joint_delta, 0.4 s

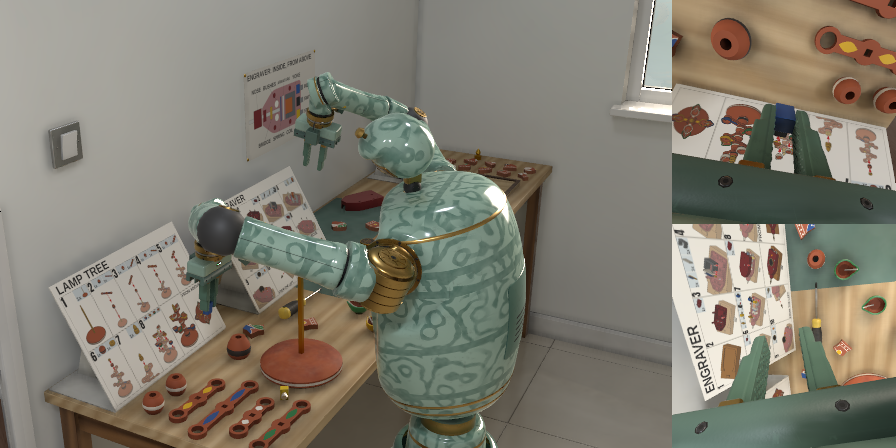R joints 133 61 -87 110 161 -149 22, 456 -334 379, 20 -17 -97, -98 1 -20, 29. L joints 124 24 -118 96 128 -82 82, 538 113 174, 9 1 -100, 12 99 2, 17. Torso joints 247. Base. Camera -324 1668 1079, 31 -87 -38, -94 -34 1

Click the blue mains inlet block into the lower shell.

L559507579575510423321494 B500500500
